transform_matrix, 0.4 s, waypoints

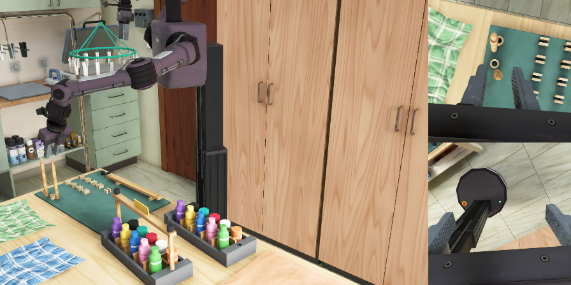R 223 -284 565, 12 6 -99, 2 -100 -6, 110. L 622 204 202, 23 -36 -91, -85 -53 0, 30. Base. Camera 636 1920 827, -35 -87 -34, -93 37 0
right matrix: 0.993 0.016 0.120 0.223 0.009 -0.998 0.061 -0.284 0.121 -0.059 -0.991 0.565; gripper: 0.110
left matrix: 0.485 -0.845 0.225 0.622 -0.766 -0.535 -0.358 0.204 0.422 0.001 -0.906 0.202; gripper: 0.030
base: 0.000 0.000 0.000

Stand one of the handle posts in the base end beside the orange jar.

left matrix: 0.485 -0.845 0.224 0.621 -0.766 -0.534 -0.357 0.205 0.421 0.002 -0.907 0.131
